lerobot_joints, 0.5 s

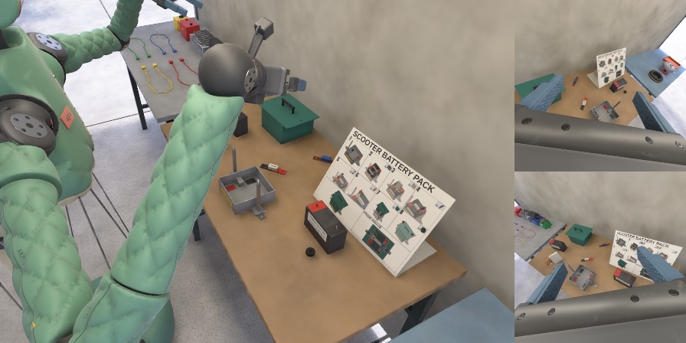R joints 46 74 -6 121 -74 69 -7, 637 -400 654, 60 64 -48, 75 -66 6, 110. L joints 49 63 -11 142 -103 71 37, 576 247 610, 73 -55 -40, -56 -82 10, 110. Torso joints 809. Base. Camera 398 -1055 1018, 22 72 -66, 95 -30 -1
{"right_j1.pos": 45.6, "right_j2.pos": 74.1, "right_j3.pos": -6.1, "right_j4.pos": 121.0, "right_j5.pos": -74.0, "right_j6.pos": 69.0, "right_j7.pos": -7.2, "right_grip.pos": 100, "left_j1.pos": 49.2, "left_j2.pos": 63.0, "left_j3.pos": -10.8, "left_j4.pos": 141.9, "left_j5.pos": -102.6, "left_j6.pos": 71.2, "left_j7.pos": 36.6, "left_grip.pos": 100, "t1.pos": 808.8, "forward.pos": 0.0, "left.pos": 0.0, "turn_left.pos": 0.0}

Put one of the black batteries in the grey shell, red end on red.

{"right_j1.pos": 46.2, "right_j2.pos": 74.0, "right_j3.pos": -6.4, "right_j4.pos": 121.2, "right_j5.pos": -74.3, "right_j6.pos": 69.2, "right_j7.pos": -6.8, "right_grip.pos": 100, "left_j1.pos": 48.7, "left_j2.pos": 63.4, "left_j3.pos": -10.2, "left_j4.pos": 142.0, "left_j5.pos": -102.3, "left_j6.pos": 70.9, "left_j7.pos": 36.4, "left_grip.pos": 100, "t1.pos": 808.8, "forward.pos": 21.5, "left.pos": -93.0, "turn_left.pos": 7.4}
